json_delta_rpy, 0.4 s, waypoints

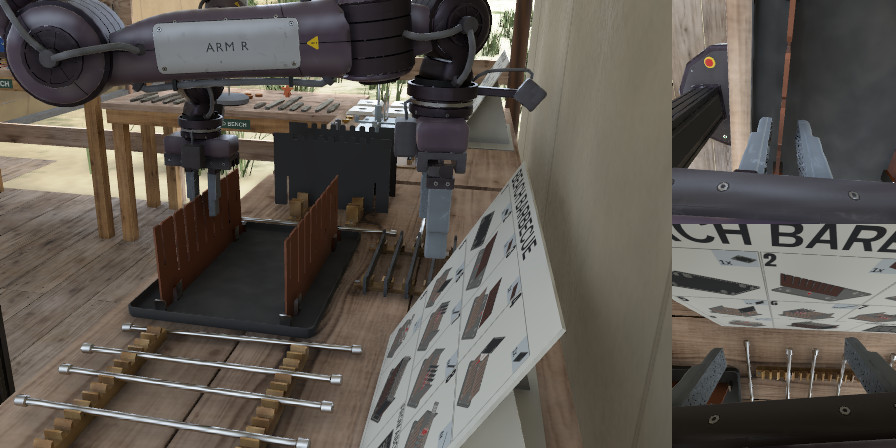R 596 -143 219, 0 0 -100, 0 -100 0, 110. L 249 198 110, 0 -1 -100, 99 -13 0, 22. Base. Camera 540 -804 457, -7 94 -34, 100 8 2

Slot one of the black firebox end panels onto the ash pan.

{"right": {"position": {"x": -0.3, "y": -0.5, "z": 0.2}, "rotation": {"roll": 0.1, "pitch": -0.1, "yaw": 0.0}}, "left": {"position": {"x": 14.4, "y": 31.3, "z": 48.4}, "rotation": {"roll": 0.1, "pitch": -0.4, "yaw": -6.4}, "grip": 0.27}}
